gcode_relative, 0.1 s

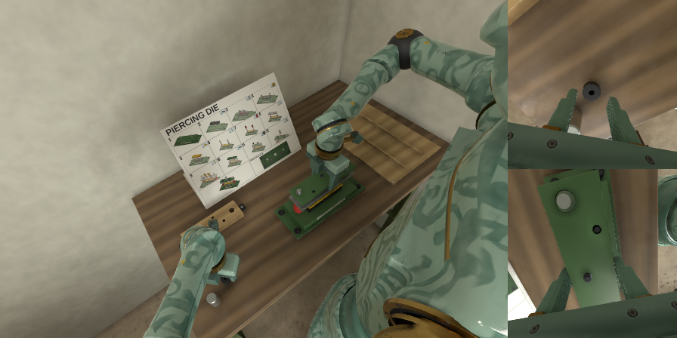R 346 -132 119, 0 1 -100, -96 27 0, 58. L 420 244 47, 0 0 -100, -87 -49 0, 42. Base. Camera 156 298 779, 46 -41 -79, -77 -63 -12

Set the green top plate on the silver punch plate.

T1 G91 G1 X0.1 Y-0.2 Z-1.8 A0.0 B0.0 C0.0 S47.5
